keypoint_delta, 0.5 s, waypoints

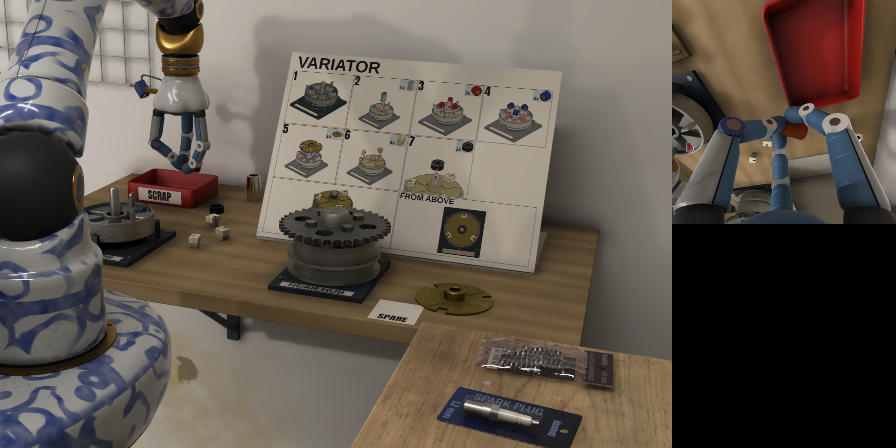R -240 394 1457, 0 100 -1, 90 1 43, 7, tips 0 -5 140, 14 1 144, -15 1 144. Base. Camera 473, 1 32 95, 100 -3 0

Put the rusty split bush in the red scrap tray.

R467515556483500500518499503t500501500i458495468m542495468 B500500500
